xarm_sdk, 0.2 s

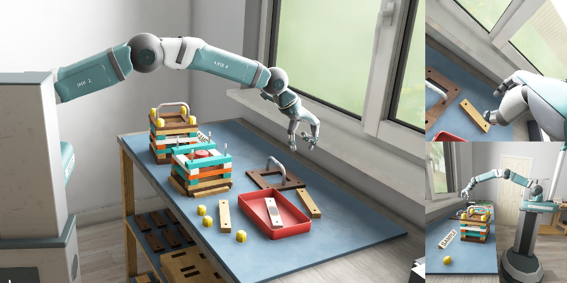R 179 -761 198, -3 0 -100, 17 -99 0, 25, tips 15 19 124, 16 75 125, 6 43 74. Base. Camera -1019 -371 714, 92 -9 -38, -9 -100 3
arm.set_servo_cartesian([179.5, -761.4, 198.2, -179.9, 1.5, 9.8])
arm.set_gripper_position(219)
arm.move_thumb(15.2, 19.1, 124.2)
arm.move_index(15.6, 74.5, 125.4)
arm.move_middle(6.4, 43.1, 74.4)
base.move(0.0, 0.0, 0.0)

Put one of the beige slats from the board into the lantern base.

arm.set_servo_cartesian([179.3, -761.5, 198.1, -179.8, 1.3, 9.8])
arm.set_gripper_position(221)
arm.move_thumb(15.3, 18.8, 124.2)
arm.move_index(15.6, 74.6, 125.4)
arm.move_middle(6.4, 43.1, 73.6)
base.move(36.3, -1.2, -3.9)
